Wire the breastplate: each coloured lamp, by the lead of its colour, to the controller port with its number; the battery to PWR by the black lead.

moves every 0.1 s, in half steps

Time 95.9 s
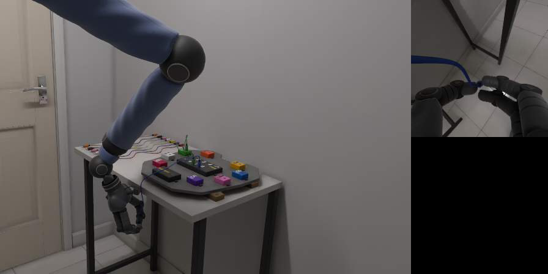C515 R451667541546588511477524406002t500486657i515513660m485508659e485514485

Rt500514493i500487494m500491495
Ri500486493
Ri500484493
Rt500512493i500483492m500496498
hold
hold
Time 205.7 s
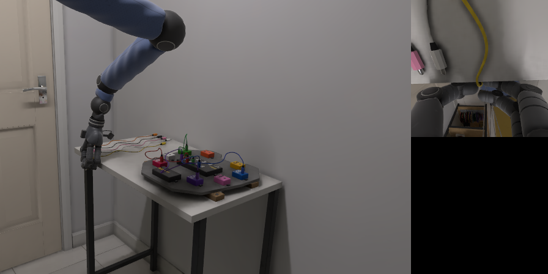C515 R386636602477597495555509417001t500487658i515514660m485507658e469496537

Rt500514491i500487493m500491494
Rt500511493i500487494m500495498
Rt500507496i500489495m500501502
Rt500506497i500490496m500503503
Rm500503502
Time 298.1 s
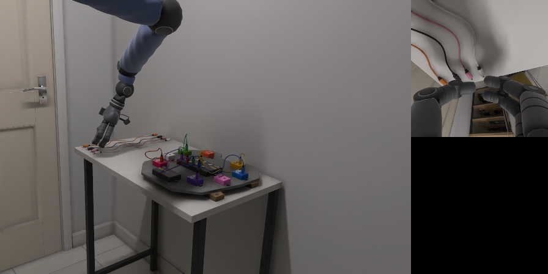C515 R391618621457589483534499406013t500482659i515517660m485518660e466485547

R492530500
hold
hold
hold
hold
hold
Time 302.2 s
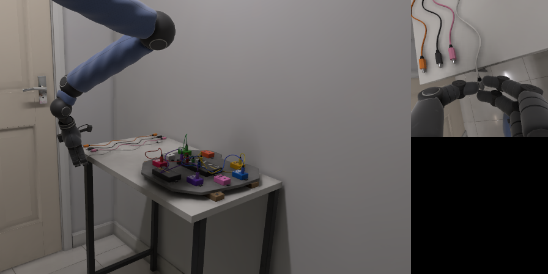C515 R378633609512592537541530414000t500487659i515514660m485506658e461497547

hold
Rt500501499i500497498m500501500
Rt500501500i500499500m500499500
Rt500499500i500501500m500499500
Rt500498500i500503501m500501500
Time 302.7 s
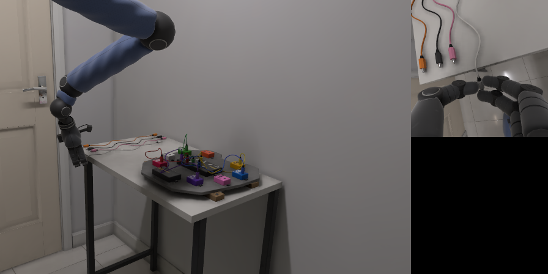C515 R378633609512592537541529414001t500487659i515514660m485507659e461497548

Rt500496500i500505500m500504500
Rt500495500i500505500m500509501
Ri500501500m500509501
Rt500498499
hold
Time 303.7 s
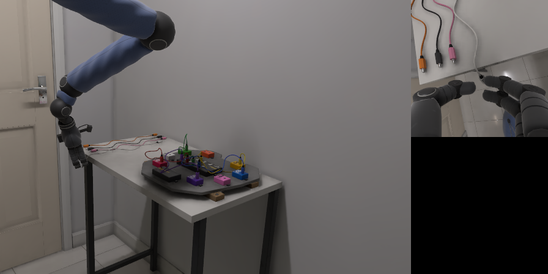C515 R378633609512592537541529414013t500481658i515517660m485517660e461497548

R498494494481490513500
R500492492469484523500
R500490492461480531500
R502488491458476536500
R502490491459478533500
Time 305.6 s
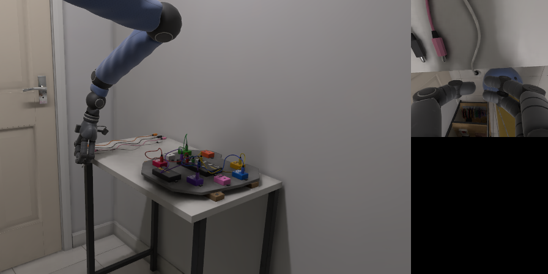C515 R378632605474596493555509417013t500481658i515517660m485517660e466490545

R501510510
R502514514499500498500
R504512514
R503510510
R500506506
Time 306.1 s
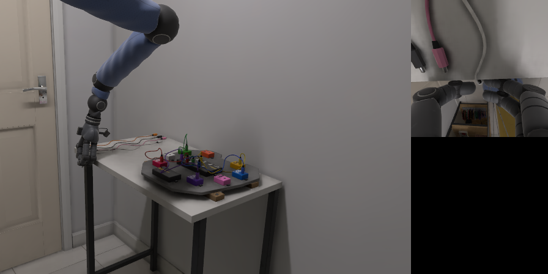C515 R379635608475596493555508417013t500481658i515517660m485517660e464492547

hold
R498498501
Rt500504500i500496500m500496500
Rt500505500i500495500
Ri500495500m500495501
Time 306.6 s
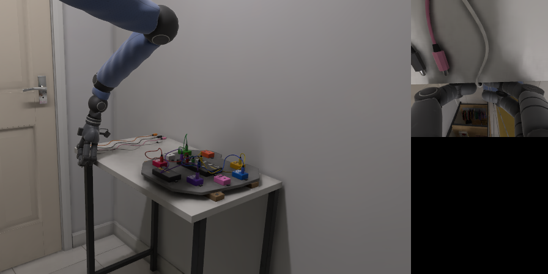C515 R379636608475597493555509417010t500483658i515516660m485516660e463492547

Rt500504500i500495499m500495500
Rt500498500i500500499m500495500
Rm500495500
Rt500502498i500496498m500498499
Rt500509495i500492496m500495496
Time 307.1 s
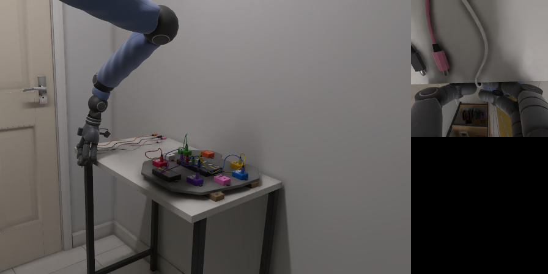C515 R379636608475597493555509417004t500484658i515514660m485508660e463492547

Rt500515492i500487494m500492494
Rt500514492i500487493m500492494
Ri500485493m500494497
Rt500511494i500485493m500497499
Rt500507497i500488495m500500501
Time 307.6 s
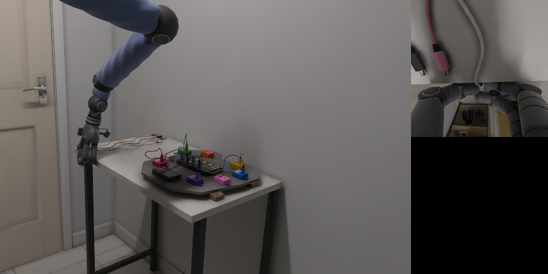C515 R379636608475597493555509417000t500489657i515513660m485502655e463492547

Rt500504498i500490496m500503502
hold
R498494499
R495476497e504486501
R495452497e511468501
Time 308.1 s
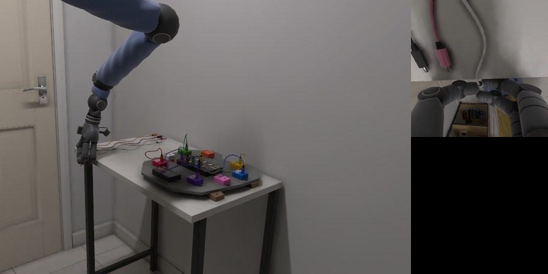C515 R379633608475597493555509417000t500488658i515513661m485504657e464491547

R495416497t500506497i500490495m500499500
R492386494
R493366496t500507496i500489494m500498499
R493360496t500508495i500487493m500498498
R493358498496510499500t500510494i500486492m500497498e522420490
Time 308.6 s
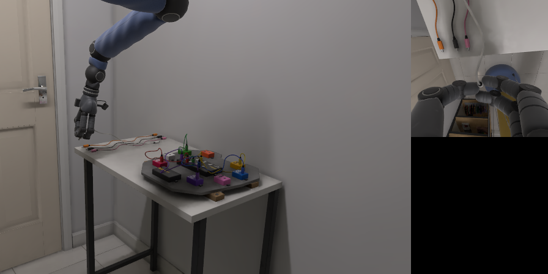C515 R378606607475597494555509417000t500488658i515513661m485503657e470475545

R493362498492522500500t500511494i500485492m500496498e520424489
R490362492487534499500t500512493i500484491m500495498e517432487
R486368485485542500500m500496498e517440485
R480368478485546500500t500513493i500482490m500495498e518444481
R478372473483550498500e514446482
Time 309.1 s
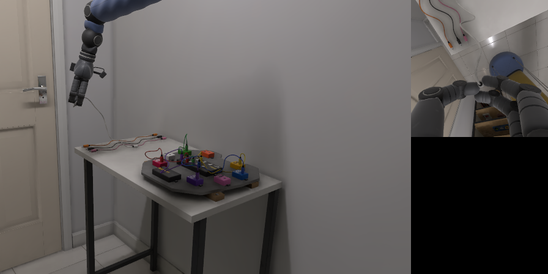C515 R375568604474596494523500403000t500489658i515513661m485501656e475457540

R475376467481552499500e512450482
R472380464481554499500e510450483
R471384460479556499500e511452480
R474384457479558497500e513450478
R482394447479558497500e517460469
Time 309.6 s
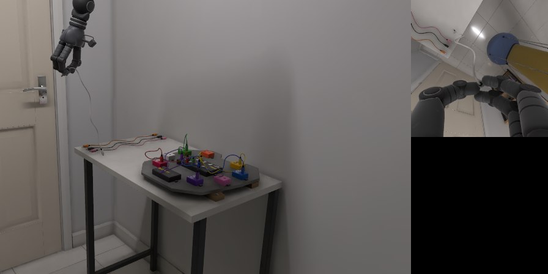C515 R370538594472596492474485405000t500489658i515513661m485501656e478443535

R494402437479560497500e523456455
R518440421477562498500e537454428
R543484412477562498500e548474407
R561528418477562498500e552514399
R566556429477562498500e551544402
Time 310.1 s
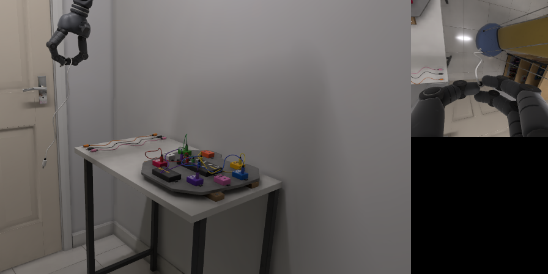C515 R379533574470595491428471437000t500489658i515513661m485501656e487436517

R569572439474562496500e545558410
R568574445476562496500e540554407
R568578443476562496500e533552405
R570576442476560494500e533548405
R573574446476560494500e525544407
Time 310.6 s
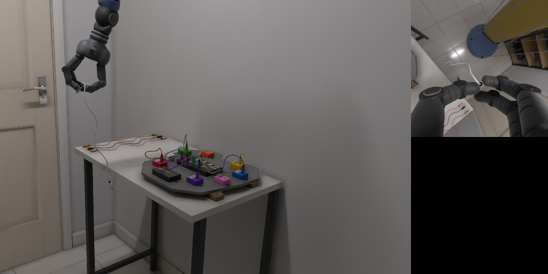C515 R398553559467593488406465492000t500489658i515513661m485501656e497449493

R579576454478560493500t500512493i500481489m500496497e521542408
R587568471478560493500e516532419
R595566483475560492500e509526433
R601558500475560492500e506520453
R604546518477558492500
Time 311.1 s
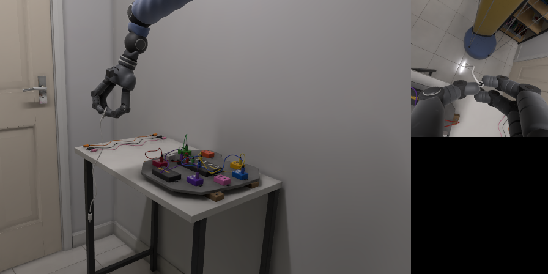C515 R423570555464592487417475549000t500489658i515513661m485501656e500458475

R606534534477556492500
R605534545477556492500
R603524556477554492500
R603520562479552491500e494504539
R602518564479550491500e493486560
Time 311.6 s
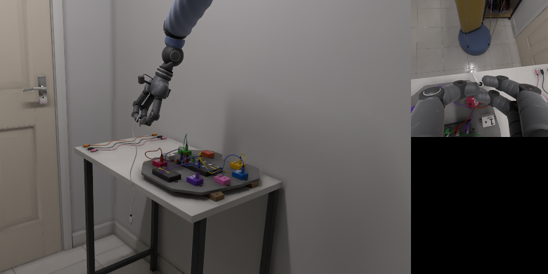C515 R451578568462591485450493586000t500489658i515513661m485501656e500460478

R604518564479548491500e489482569
R606520563481546491500e486486574
R607526561481544492500e480490582
R603540554483540492500e477504585
R594558544485534491500e474528581
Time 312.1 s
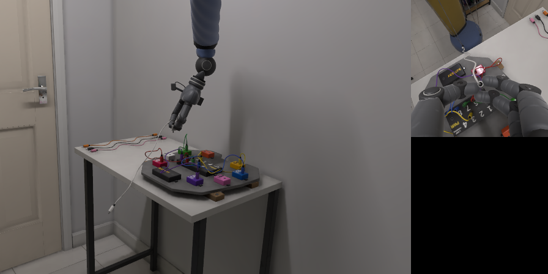C515 R479587583460590484487512598000t500489658i515513661m485501656e496457497

R572570531492520494500
R549576522
R524562512
R510540508
R501518502t500512494i500480488
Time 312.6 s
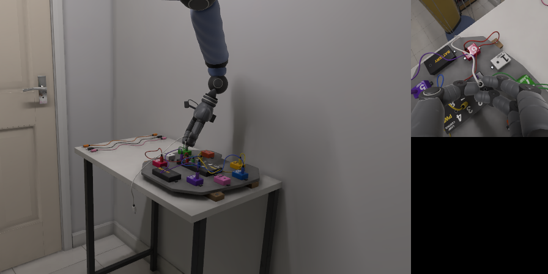C515 R489602587460590484494515599000t500489658i515513661m485501656e491467509

hold
hold
hold
hold
hold
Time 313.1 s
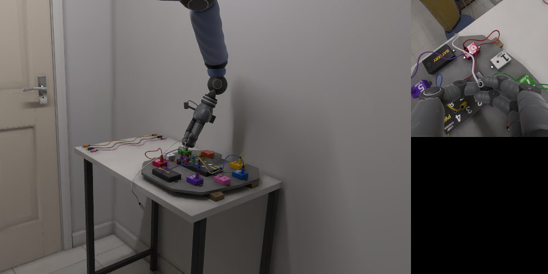C515 R489603587461591484493514599000t500489658i515513661m485501656e491467509

hold
hold
hold
hold
hold
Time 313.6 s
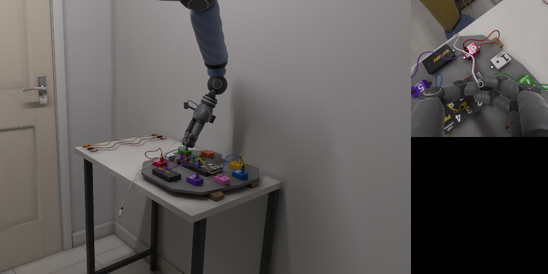C515 R489603587461591484493514599000t500489658i515513661m485501656e491467509

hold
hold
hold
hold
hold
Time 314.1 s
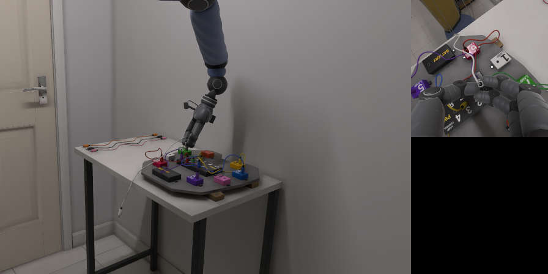C515 R489603587461591484493514599000t500489658i515513661m485501656e491467509

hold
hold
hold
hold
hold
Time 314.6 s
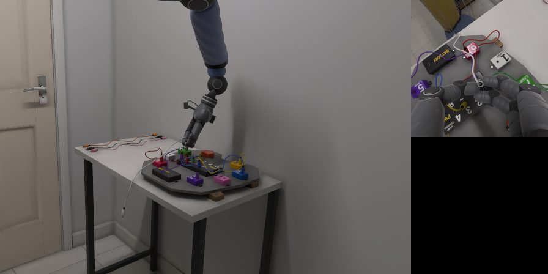C515 R489603587461591484493514599000t500489658i515513661m485501656e491467509

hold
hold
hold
Rt500511494i500480487
hold
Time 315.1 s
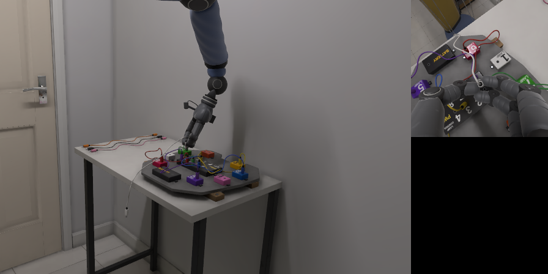C515 R489603587461591484493514599000t500489658i515513661m485501656e491467509

hold
hold
hold
hold
hold
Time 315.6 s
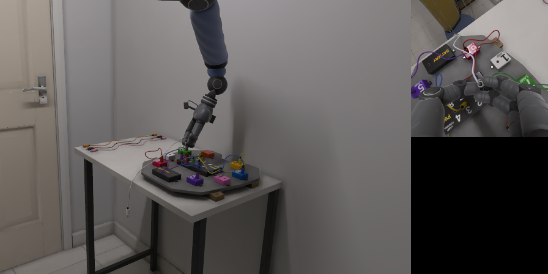C515 R489603587461591484493514599000t500489658i515513661m485501656e491467509

hold
hold
hold
R505504503498500501500
R512512505496502501500
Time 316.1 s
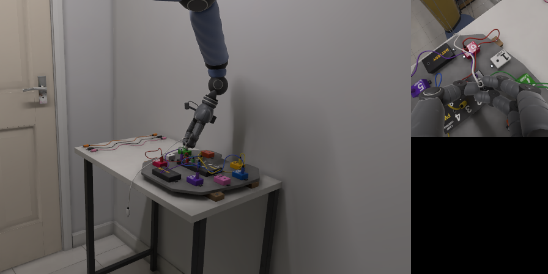C515 R489604587461591484493514599000t500489658i515513661m485501656e491467510

R514520507494502502500
R512526505
R505524503
R501520498
R497512497
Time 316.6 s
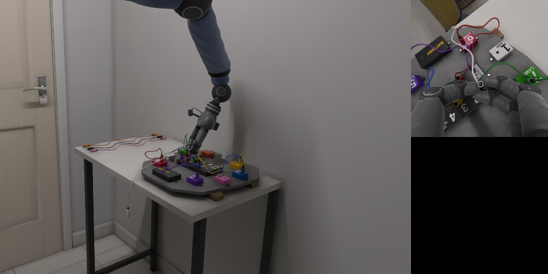C515 R492611588460590482494517598000t500489658i515513661m485501656e487473517

R496508499
R496506499
R498508499
R498508499
R498508499
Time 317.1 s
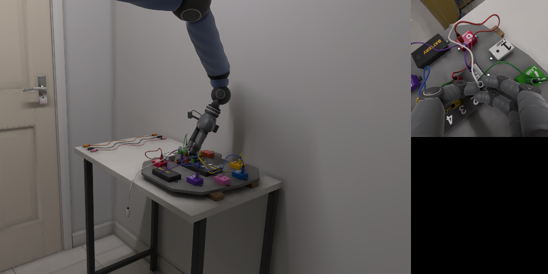C515 R492613589460590482494517598000t500489658i515513660m485501656e487474518

hold
hold
hold
R498506499t500517490i500475482m500491493
R498510501t500520488i500473480m500489492
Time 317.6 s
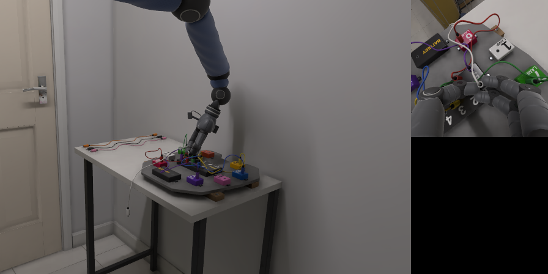C515 R492614589460590482494517598000t500489658i515513660m485500656e486475518

R498512501t500521488m500489492
R498512501m500489492
R498512501t500523483i500476487
R498512501
hold
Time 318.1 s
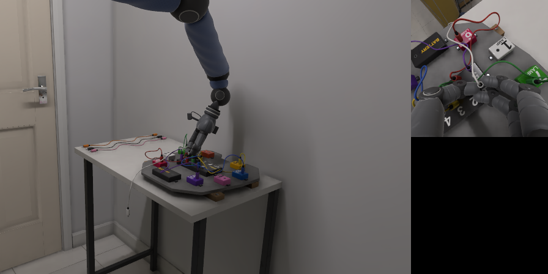C515 R492614589460590483494516598000t500489658i515513660m485499656e486476519

R500512500
hold
hold
R500514500502500493500e501502496
R500516500507500486500e513494478
R501518498506500484500
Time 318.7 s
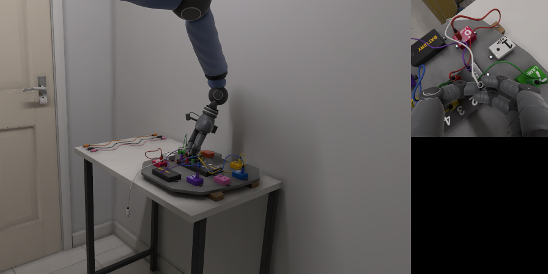C515 R492615589465593485494514599000t500489658i515512660m485499656e488473515

R502518499505500486500
R502520501503500489500
R503522503504502491500
R503520503502502493500
hold
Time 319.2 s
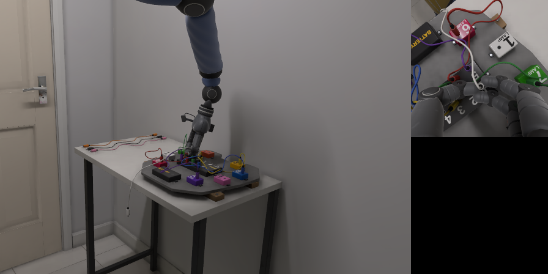C515 R492615589474596489495510599000t500489657i515512659m485499655e491472509

hold
R505522503500500500500
R505526503
R507528502499500498500
R507532502
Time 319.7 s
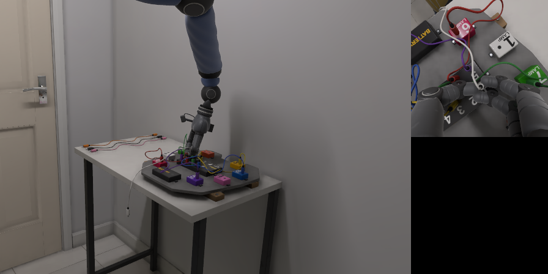C515 R492616589475596490494509599000t500488656i515511659m485498655e491472509

hold
hold
R502518501498500501500
R498506501500500500500
R496498501
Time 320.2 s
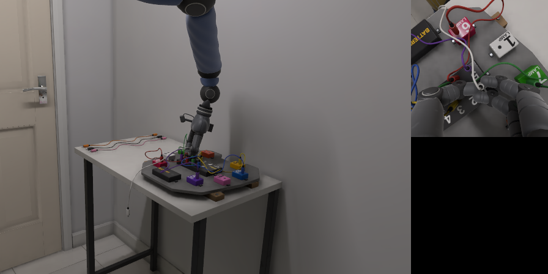C515 R492616589476597490494508599000t500488656i515511659m485498655e491472507

R496494501
R496492501
R497492503
R497492503
hold
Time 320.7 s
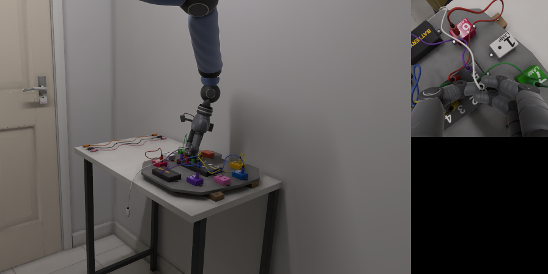C515 R492615588476596490494509599000t500490657i515512660m485499656e492471506

hold
Rt500517488i500482490m500492494
Rt500506496i500493497m500497498
Rt500499500i500500501m500501500
Rt500498500i500501500m500502500
Rt500497500i500503500m500504500
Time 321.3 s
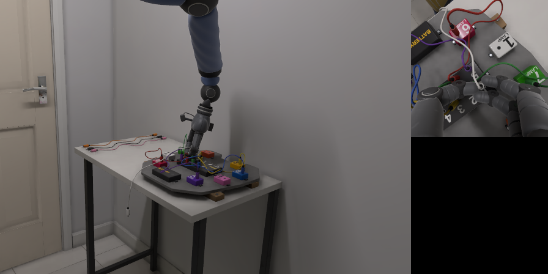C515 R492615589475596490494509599000t500487658i515513661m485500656e492471506

Rt500497499i500504499m500505500
Rt500493500i500507499m500514502
Rt500493500i500504499m500513503
Rt500496501i500501500m500511503
Rt500499501i500499500
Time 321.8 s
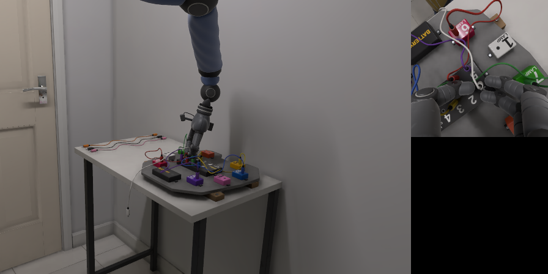C515 R492615589476596490494509599013t500480658i515519660m485512658e492470507

Rt500501501m500505502
hold
Rm500504502
Rm500504503
Rm500505503
R498496499
R498478499
R498454499t500501500
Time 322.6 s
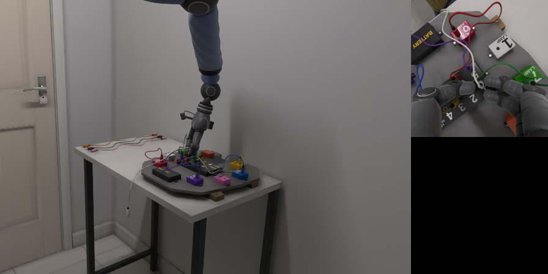C515 R492612589476597490494509599016t500481659i515518660m485520661e492470506

R502416501m500499500e507456496
R501390502502496499500m500498499
R480392489508474500500m500497499
R453414471516450498500m500498499
R435444457522434496500
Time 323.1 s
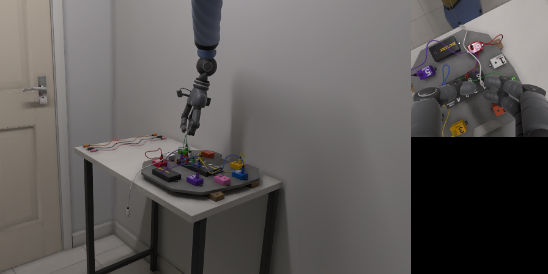C515 R489590587478597493477502597014t500482659i515518660m485518661e496456495

R428468453524426496500
R425490451521422494500e513480447
R426498455521422492500e509486454
R429504457520420491500e507492457
R430506454520418489500e507500455
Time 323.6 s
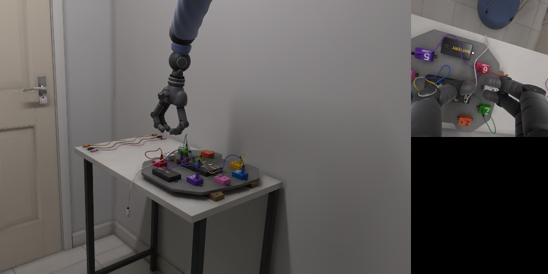C515 R471587576488599501420490559013t500481659i515518660m485517660e499450480

R432508454517418487500e506500461
R434510455517420487500e504516462
R434510455515418486500e506526461
R436512453514418482500
R436510455511418480500
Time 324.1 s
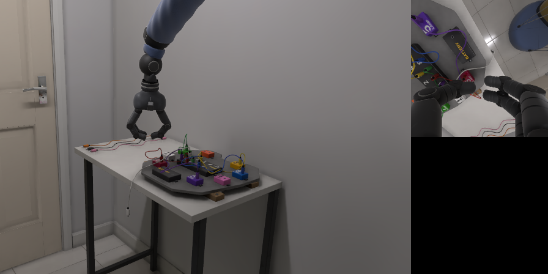C515 R455591564498599510401499487013t500481659i515518660m485517660e501453470

R436512455511418479500
R434516455508418477500e503512489
R435520451506418476500e503512495
R439526456506420474500e497518505
R445536456503420472500e500528506
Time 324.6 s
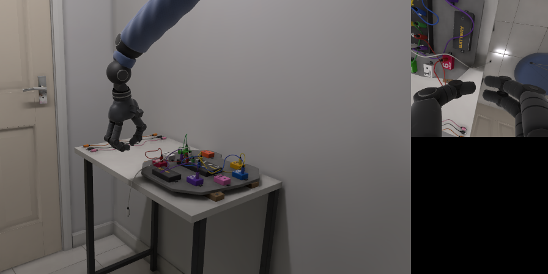C515 R438597552509597520443522421013t500481659i515518660m485517660e501457470

R452550459501422471500e499538513
R457562464499422471500e495548514
R470572473499426471500e495550512
R480576480499430471500e492550510
R490580486497434472500e490552511
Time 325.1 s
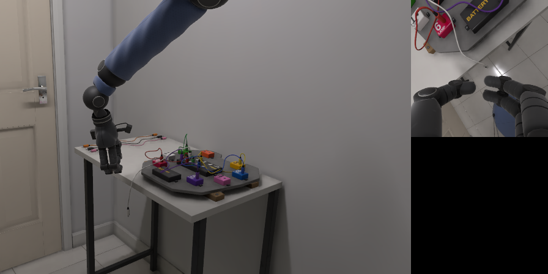C515 R431613545517595527505527404013t500481659i515518660m485517660e499468477

R496582491497438472500e492550510
R498594494498450476500
R499610496498468484500
R499616498500486494500e481568530
R502608499
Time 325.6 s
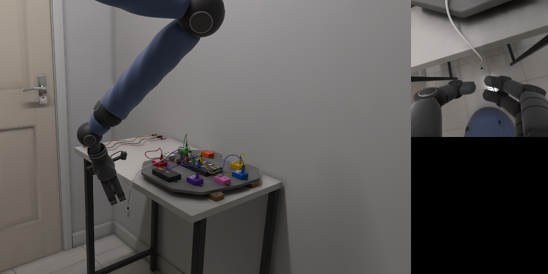C515 R430642544523592532544519412013t500482659i515518660m485517660e495484486

R501584502e484554510
R498556501e490546486
R500530500e495532474
R499510498500500500500e500514484
Re502502491
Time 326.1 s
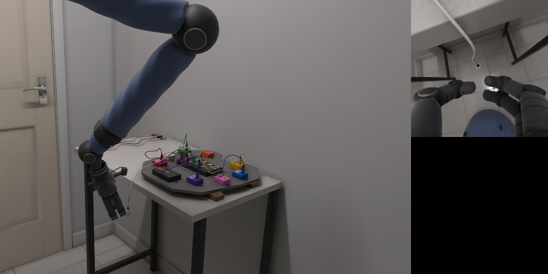C515 R430653544523592532544520412013t500482659i515518660m485517660e492495485

hold
hold
hold
hold
R505506505498500499500e499510490
R515514510495500495500e495524483
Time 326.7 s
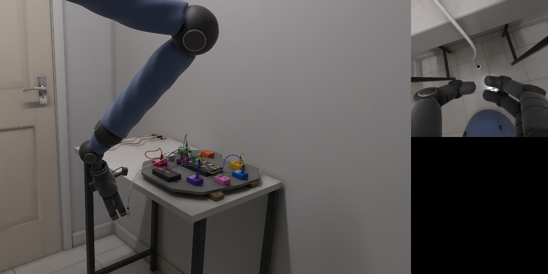C515 R432654545523592531544518412013t500482659i515518660m485517660e492496484

R521518515492500492500e493532483
R520516520492500492500e491532490
R518512522e494520500
R513508519498500499500e497506505
R510504514e497502505
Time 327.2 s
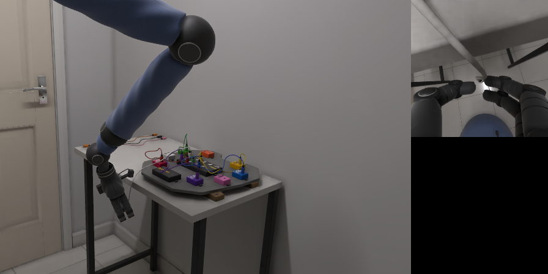C515 R437659550527593527545512412013t500482659i515518660m485517660e491502483

R506502509
R503500505
hold
hold
Rt500504500i500496500m500495500
Rt500505500i500495500
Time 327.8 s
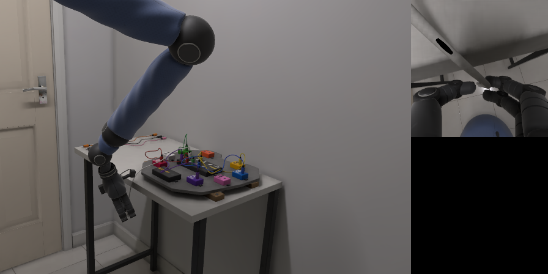C515 R438659551527593527545512412012t500482659i515517660m485517660e490502483

Ri500495500m500495500
Rt500504500i500495500m500495500
Rt500499500i500500499m500495500
Rt500499499i500499499m500498500
Rt500505496i500494496m500497497
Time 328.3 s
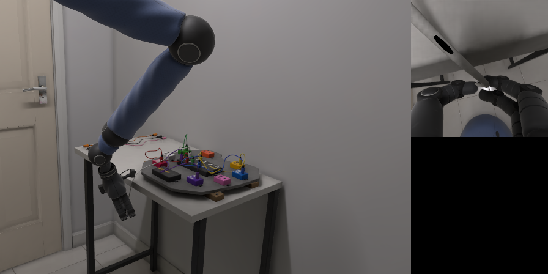C515 R438659551527593527545512412004t500485659i515514661m485509660e490502483

Rt500511493i500490495m500493495
Rt500515491i500487493m500490493
hold
Rt500512493i500485493m500495498
hold
Rt500512493i500484492
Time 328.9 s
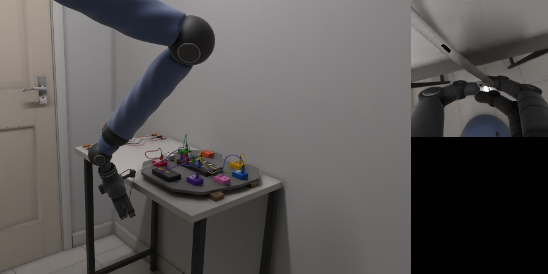C515 R438659551527593527545512412000t500489657i515514660m485502655e490502483

R495494497m500496498
R490478492
R486458487
R486424487
R487394491
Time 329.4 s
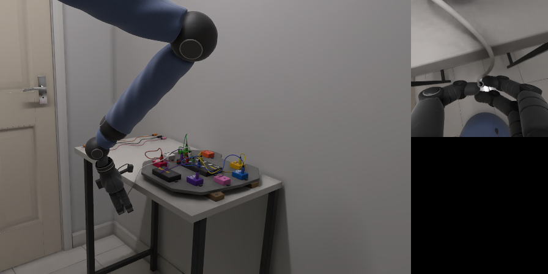C515 R436651548527593527545513412000t500489657i515514660m485501656e492498480

R491374496e523438471
R496368499e522434474
R502366508502500499500e520432472
R505366511e518434475
R509368518504500499500e515434478
